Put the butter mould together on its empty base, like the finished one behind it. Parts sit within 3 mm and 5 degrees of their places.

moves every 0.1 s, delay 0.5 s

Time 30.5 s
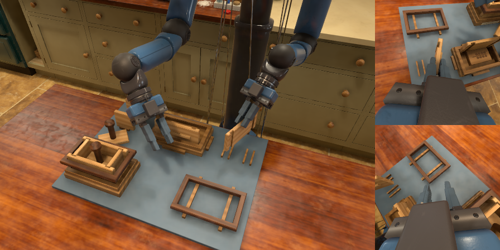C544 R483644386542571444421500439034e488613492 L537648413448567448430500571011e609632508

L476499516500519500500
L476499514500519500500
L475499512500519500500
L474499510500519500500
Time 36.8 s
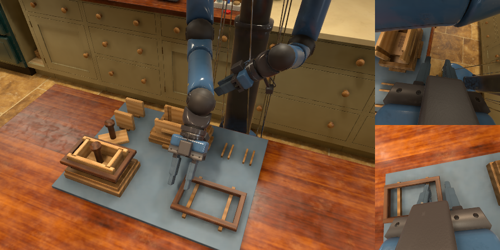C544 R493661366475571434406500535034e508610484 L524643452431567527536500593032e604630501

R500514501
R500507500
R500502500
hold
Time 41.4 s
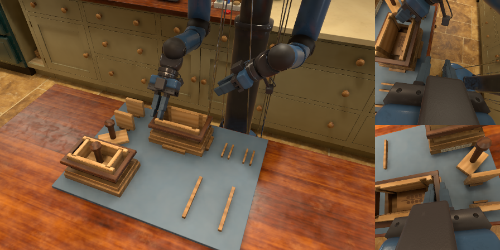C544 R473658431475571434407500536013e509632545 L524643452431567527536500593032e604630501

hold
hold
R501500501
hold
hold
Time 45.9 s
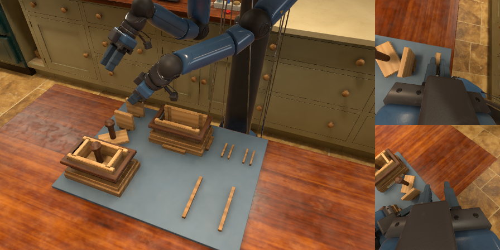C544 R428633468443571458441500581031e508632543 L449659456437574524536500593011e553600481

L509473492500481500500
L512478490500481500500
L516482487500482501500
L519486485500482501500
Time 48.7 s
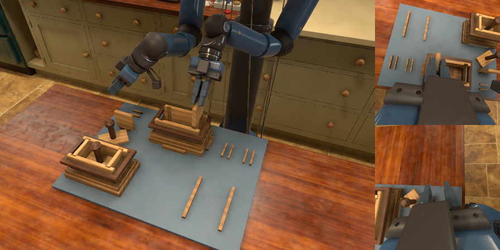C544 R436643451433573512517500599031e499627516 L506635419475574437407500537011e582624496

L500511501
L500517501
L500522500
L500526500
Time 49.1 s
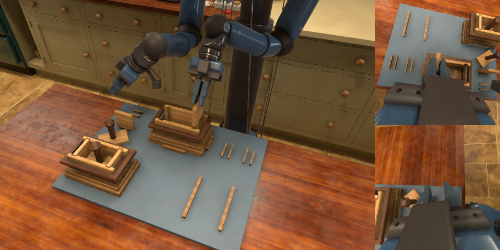C544 R436643451433573512517500599031e499627516 L506635419475574437407500537011e582624496

L501526500
L501521500
L500515500
L500509501
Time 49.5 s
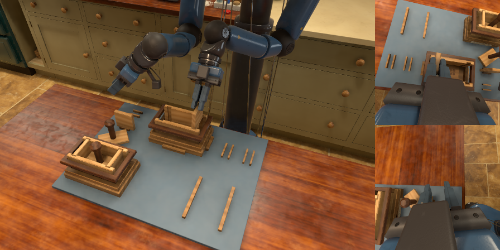C544 R436643451433573512517500599031e499627516 L506641420475574437407500537011e583625497

L500504501
hold
hold
L500501500501500500510
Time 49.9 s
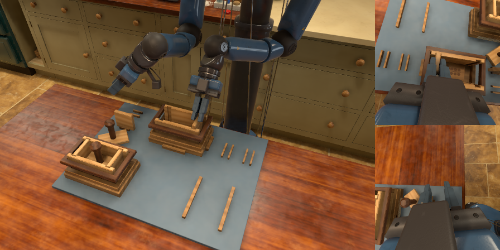C544 R436643451433573512517500599031e499627516 L506652420475574437407500537011e586626499

hold
L500500501500500500500
hold
L500500500
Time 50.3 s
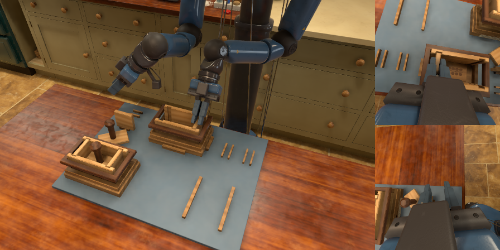C544 R436643451433573512517500599031e499627516 L506654420475574437407500537011e586626499

hold
hold
hold
R503501494500503500500 L500492500
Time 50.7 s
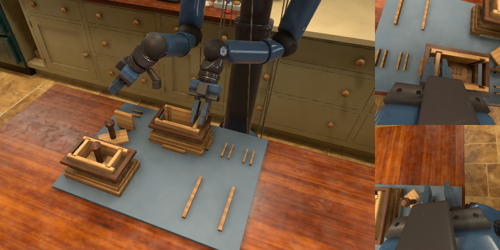C544 R436643451433573512517500599031e499627516 L506654420475574437407500537021e586626499

R506503486500506499500 L500486500
R510507476500509499500 L502487497
R513512470500512499500 L505489492500500500540
R512514476500510499500 L512491482500501500540
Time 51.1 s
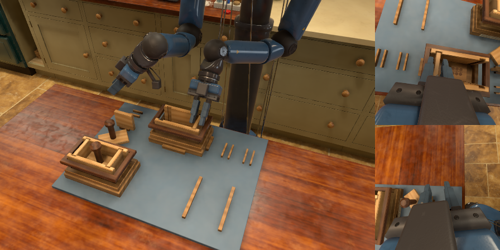C544 R436643451433573512517500599031e499627516 L506655420475574437407500537021e586626499

R507512487500506500500 L520492471500503500540
R503507496500503500500 L526492464500504500540
L529490460500504500540
L530490458500503500540
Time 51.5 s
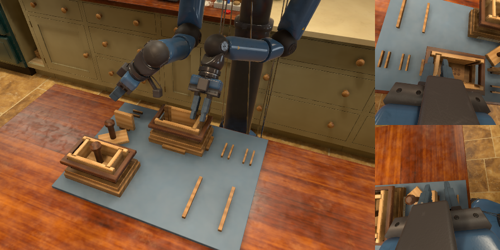C544 R439646444436574519528500596031e499624509 L506650419475574437407500537021e586626498

L529491458499503500540
L528494459499504500528
L527496462500503500500
L520501473500502500500
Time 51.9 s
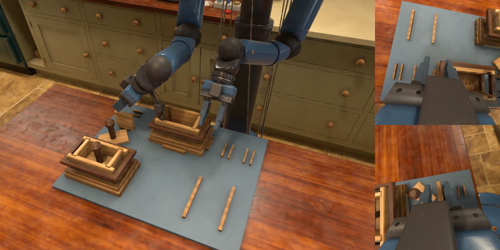C544 R442650438438574525536499593031e498620500 L516646406473574439409500541044e588626494

L511504485
L504503495500501500500
L501500499
hold
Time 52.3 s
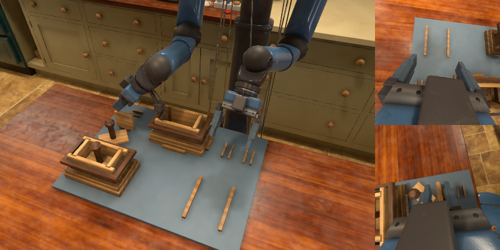C544 R442650439438574525536499593031e498620501 L529643387469574440411500546094e591624486

R500500500
R500501500
R500507500
R500513500499500500500
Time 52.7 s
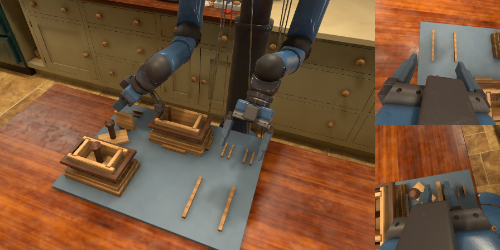C544 R442650439438574525536499593031e498620501 L534644381468574441412500548094e592623482

R500518500
R501519500500500500468
R501514500
R500507500
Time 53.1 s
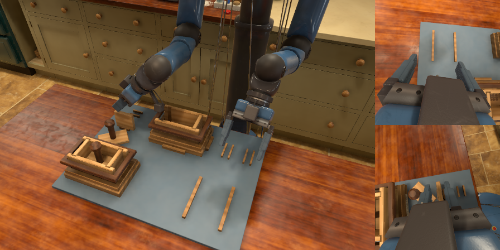C544 R442651439438574525536499593031e498620501 L533644381468574441412500548094e592623482

R500503500
hold
hold
hold
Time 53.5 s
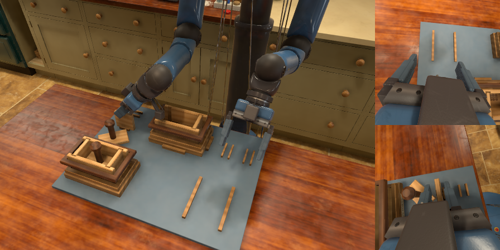C544 R442658439438574524536500593031e498621502 L533644381468574441412500548094e592623482

hold
hold
R500492500
R500485500500499500500
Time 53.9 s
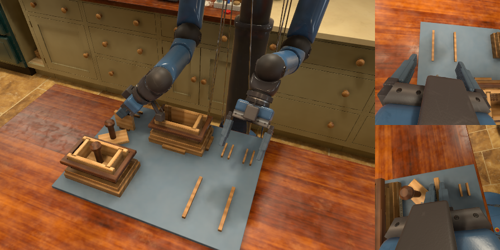C544 R442660439438574524536500593011e498621502 L533644381468574441412500548094e592623482

R500482499500494500500
R501482499500490500500
R504483498500486500500
R507484497500483500500
R510485496500481501500
R512487496500481501500
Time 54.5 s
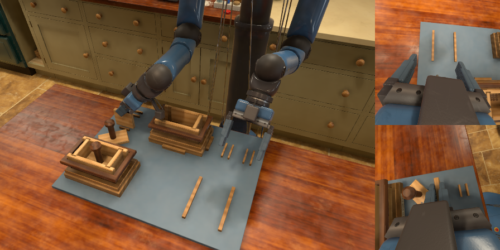C544 R442657438438574524535500594010e498621502 L533644381468574441412500548094e592623482

R513489496500482500500
R514490496500482500500
R515490495500481500500
R516491495500481500500
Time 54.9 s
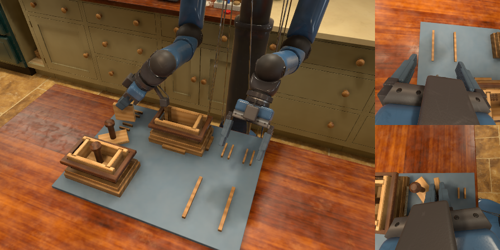C544 R443649437434575510515500599010e500624507 L533644381468574441412500548094e592623482

R517491496500482500500
R517491496500482500500
R518492496500481500500
R518493496500481500500
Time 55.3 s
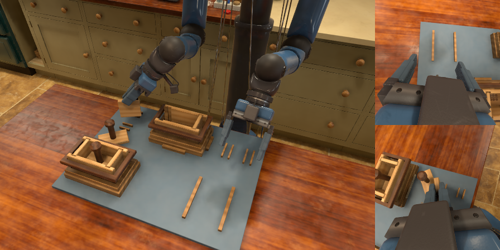C544 R449644436434574491486500599010e503627515 L533644381468574441412500548094e592623482

R518492496500482500500
R519492496500482500500
R519493496500481500500
R519494496500481500500
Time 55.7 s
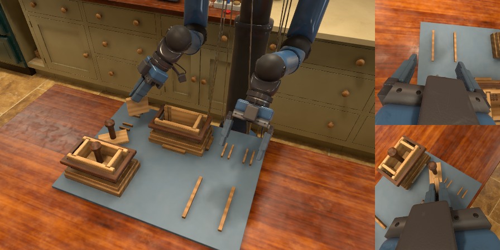C544 R457640434439574472459500591010e505629522 L533644381468574441412500548094e592623482

R519494497500482500500
R519495497500482500500
R518497497500482499500
R517499497500484499500
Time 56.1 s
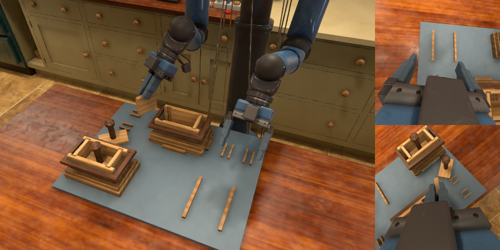C544 R465636432449574456434500575010e506630527 L533644381468574441412500548094e592623482

R512503498500489500500
R506505499500494500500
R503503500500497500500
hold
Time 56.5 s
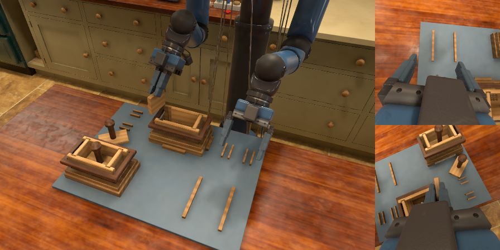C544 R474634430464574444416499554010e507631531 L533644381468574441412500548094e592623482

hold
hold
R500502500
R500505500499500500500
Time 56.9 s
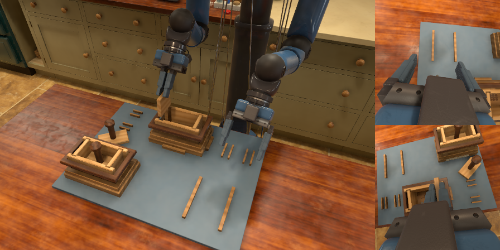C544 R479635430475575438407500538010e507631534 L533644381468574441412500548094e592623482

R500508501
R500511501
R500517500
R501523500
R501526501
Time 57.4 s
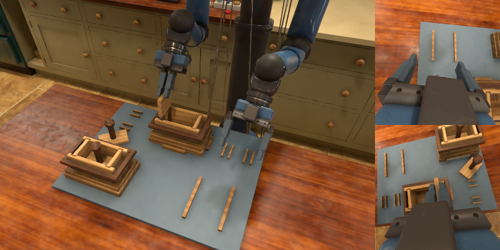C544 R479636430475575438407500537010e507631534 L533644381468574441412500548094e592623482

R500526501
R500521500
R500516501
R500509501
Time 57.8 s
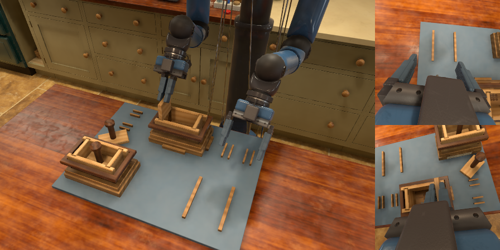C544 R479641430475574438407500537010e508632537 L533644381468574441412500548094e592623482

R500504500
hold
hold
R500500500500500500510
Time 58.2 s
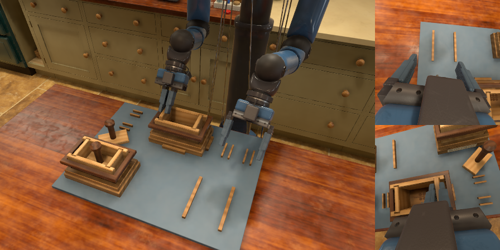C544 R480652430475574437407500537010e509632541 L533644381468574441412500548094e592623482

hold
hold
hold
R500500500
hold
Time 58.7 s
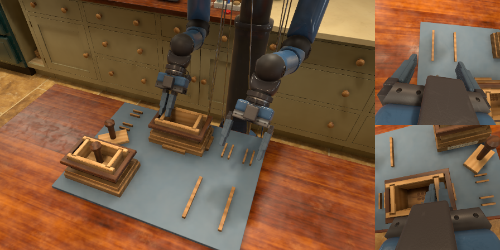C544 R480655430475574437407500537010e509632542 L533644381468574441412500548094e592623482

hold
R500493500
R500487500
R498486500
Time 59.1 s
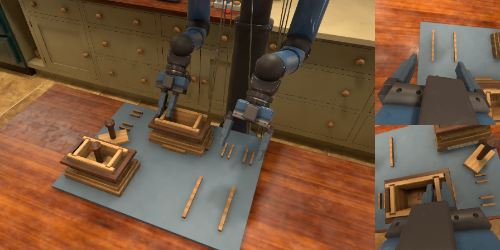C544 R479655430475574438407500537020e509632542 L533644381468574441412500548094e592623482

R493489499500501500533
R481493496500502500500
R468496493499502500500
R457497491498503501500
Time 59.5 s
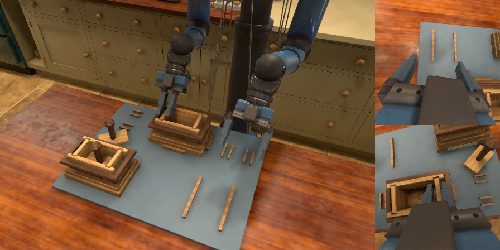C544 R479653430475574437407500537020e509632542 L533644381468574441412500548094e592623482

R452496490499504501500
R450496490499505501500
R449496490498505501500
R452498490498504501500
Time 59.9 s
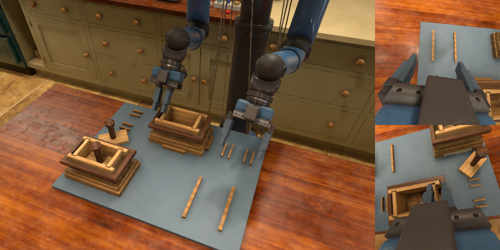C544 R474649428474574438408500538020e508632539 L534644381468574441412500548094e592623482

R457500491499504501500
R469503494
R483505497499502501500
R493504499
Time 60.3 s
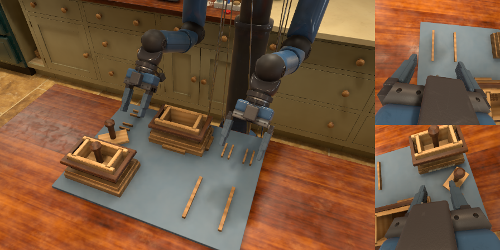C544 R452648423470572438410500544053e503631530 L533644381468574441412500548094e592623482

hold
R501499501
hold
hold
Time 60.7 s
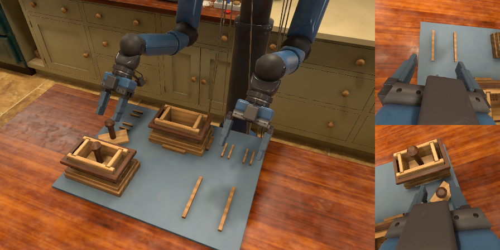C544 R435648419466571438412500548053e496628522 L533644381468574441412500548094e592623482

hold
R500507500
R501515500
R501520500501499500500
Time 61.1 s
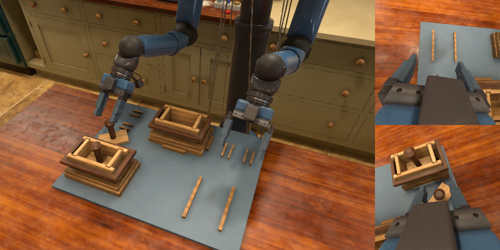C544 R435649419465570438413500549053e495628522 L533644381468574441412500548094e592623482

R500521500501499500460
R500515501500500500460
R500508501500500500460
R500503500
R500501500500500500460
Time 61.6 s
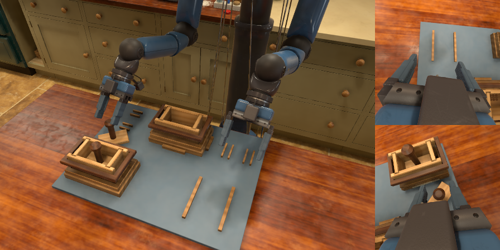C544 R435652419465570438413500549053e496628522 L533644381468574441412500548094e592623482

R500500500500500500469
hold
hold
hold
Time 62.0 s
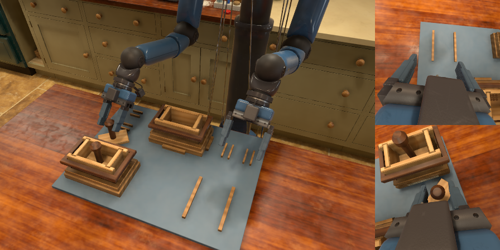C544 R435659420466571438412500548043e496629523 L533644381468574441412500548094e592623482

R500492500
R501482500500501500500
R501467500500505500500
R504456501500509500500
R514454503500513500500
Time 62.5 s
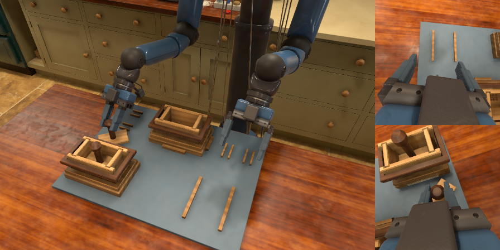C544 R435660419466571438412500548030e496629523 L533644381468574441412500548094e592623482

R526460503500515500500
R538472503500516500500
R547485504500516500500
R552494504500516500500
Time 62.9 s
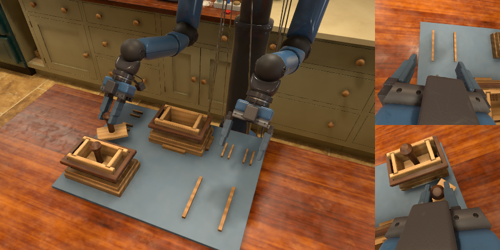C544 R435649419463571440415500552030e496628522 L533644381468574441412500548094e592623482

R553498504500515500500
R553499505500514500500
R553500505500514500500
R552502504500514500500
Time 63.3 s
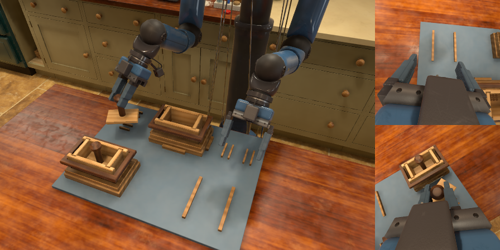C544 R448634421450571450429500570030e499628518 L533644381468574441412500548094e592623482

R548502504500513500500
R535504503501509500500
R521505502501506499500
R509504501500503499500
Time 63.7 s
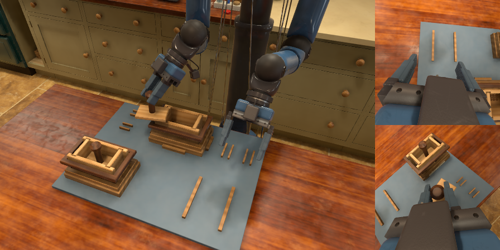C544 R471633424440571462447500585030e507628517 L533644381468574441412500548094e592623482

hold
R499500501
hold
hold
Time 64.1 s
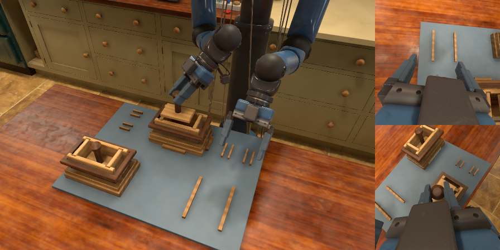C544 R489634425435571473461499592030e514626513 L534644381468574441412500548094e592623482

hold
R500502500
R500505500
R500508500
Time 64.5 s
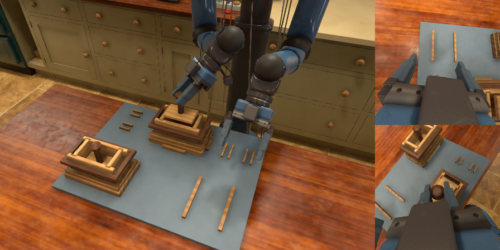C544 R490635426435571474463500593030e515626512 L533644381468574441412500548094e592623482

R500511501
R500516501
R501521500
R501523500
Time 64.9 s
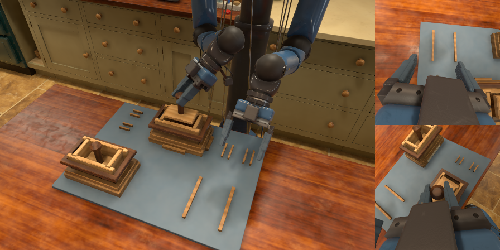C544 R491636426435571474463500593030e515626513 L534644381468574441412500548094e592623482

R500522500
R500516501
R500508501
R500502500
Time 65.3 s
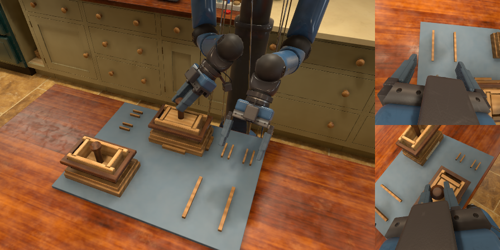C544 R490642426434571474463500593030e515627514 L533644381468574441412500548094e592623482

R500500500
hold
hold
R500500500500500500514
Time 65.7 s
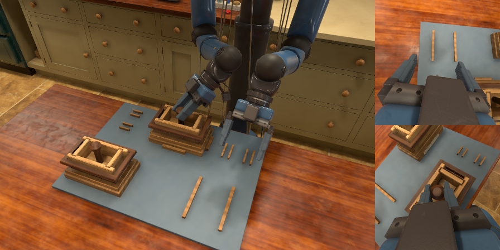C544 R490651426435571474463499593030e514628517 L533644381468574441412500548094e592623482

hold
hold
hold
hold
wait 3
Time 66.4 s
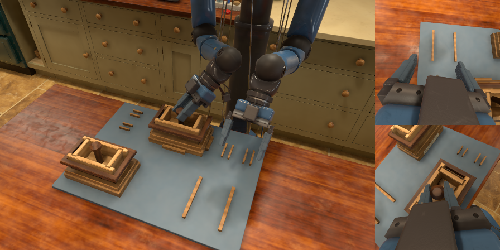C544 R490651426435571474463500593031e514628517 L533644381468574441412500548094e592623482

R500492500
R500484500
R500479500
R500477502500500500540
R498473506500500500540
R496470510500500500540
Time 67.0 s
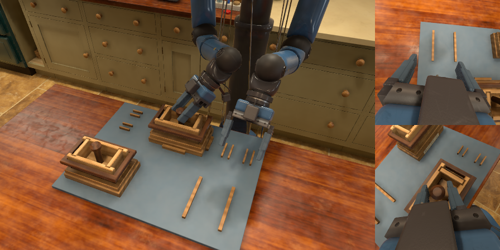C544 R490651426435571474463500593044e514628517 L533644381468574441412500548094e592623482

R495466513500501500540
R495466514500501500536
R496477510
R498491506
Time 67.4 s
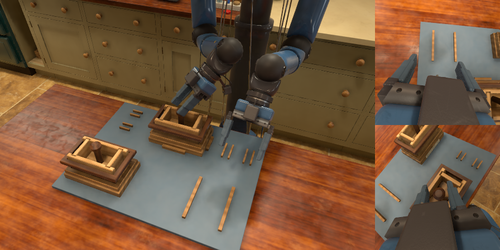C544 R490642426435571474463500593044e515627515 L533644381468574441412500548094e592623482

hold
hold
R500500500
hold
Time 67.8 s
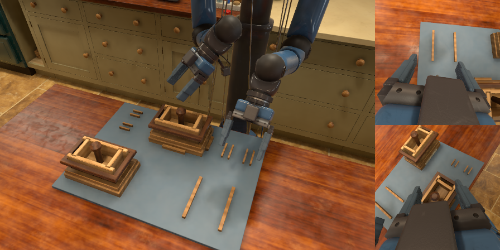C544 R488628431435571474463500593084e514627514 L533644381468574441412500548094e592623482

hold
hold
hold
hold
